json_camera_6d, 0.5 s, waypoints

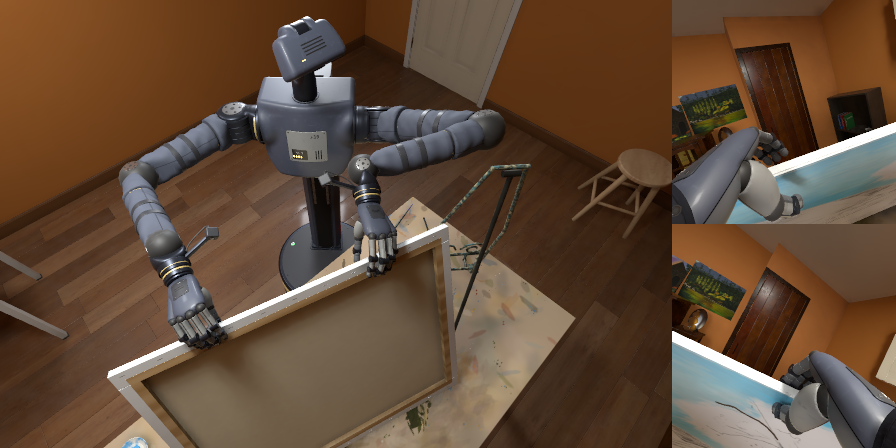R -235 221 708, 49 82 30, 25 20 -95, 11, tips 14 32 124, 21 57 125, 4 58 125, -13 59 122, -27 61 110. L 64 91 781, -14 95 29, -39 -32 86, 56, tips 15 -11 124, 21 -82 126, 4 -82 125, -12 -82 122, -27 -81 109. Camera 1237, -3 -56 -83
{"right": {"position": [-0.235, 0.221, 0.708], "rotation": [0.839, -0.534, 0.102, 0.245, 0.204, -0.948], "gripper": 0.011, "thumb": [0.014, 0.032, 0.124], "index": [0.021, 0.057, 0.125], "middle": [0.004, 0.058, 0.125], "ring": [-0.013, 0.059, 0.122], "little": [-0.027, 0.061, 0.110]}, "left": {"position": [0.064, 0.091, 0.781], "rotation": [-0.909, -0.005, -0.417, -0.393, -0.322, 0.861], "gripper": 0.056, "thumb": [0.015, -0.011, 0.124], "index": [0.021, -0.082, 0.126], "middle": [0.004, -0.082, 0.125], "ring": [-0.012, -0.082, 0.122], "little": [-0.027, -0.081, 0.109]}}

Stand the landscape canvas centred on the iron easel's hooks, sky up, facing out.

{"right": {"position": [-0.236, 0.222, 0.707], "rotation": [0.843, -0.531, 0.084, 0.224, 0.204, -0.953], "gripper": 0.000, "thumb": [0.021, 0.065, 0.109], "index": [0.020, 0.043, 0.119], "middle": [0.004, 0.052, 0.122], "ring": [-0.012, 0.052, 0.119], "little": [-0.028, 0.054, 0.108]}, "left": {"position": [0.063, 0.104, 0.785], "rotation": [-0.909, -0.007, -0.417, -0.393, -0.322, 0.861], "gripper": 0.041, "thumb": [0.015, -0.018, 0.124], "index": [0.021, -0.073, 0.126], "middle": [0.004, -0.072, 0.125], "ring": [-0.012, -0.073, 0.122], "little": [-0.027, -0.074, 0.109]}}
